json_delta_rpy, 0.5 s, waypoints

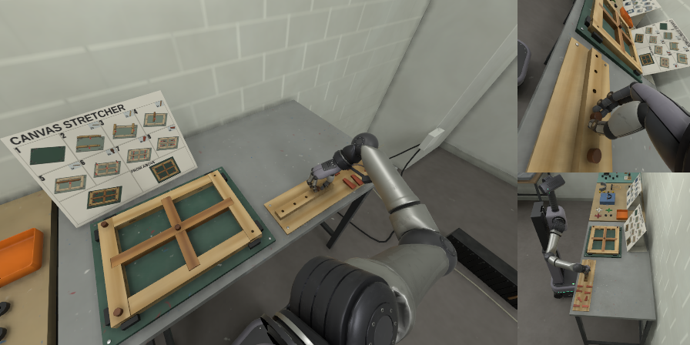R 279 -496 34, 1 0 -100, 64 77 1, 12, tips 13 25 104, 20 48 106, 5 50 105, -8 34 55. Base. Head -43 48. Camera 107 -57 587, 49 -46 -74, -68 -73 0

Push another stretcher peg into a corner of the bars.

{"arm": {"position": {"x": 0.0, "y": -0.1, "z": 0.0}, "grip": 0.00, "thumb": {"thumb_x": 0.9, "thumb_y": 10.8, "thumb_z": -2.7}, "index": {"index_x": -0.7, "index_y": -7.4, "index_z": -2.3}, "middle": {"middle_x": 0.0, "middle_y": -5.1, "middle_z": -1.7}, "ring": {"ring_x": 0.0, "ring_y": 0.0, "ring_z": -3.0}}, "base": {"forward": 0.1, "left": -0.1, "turn_left": 0.0}}
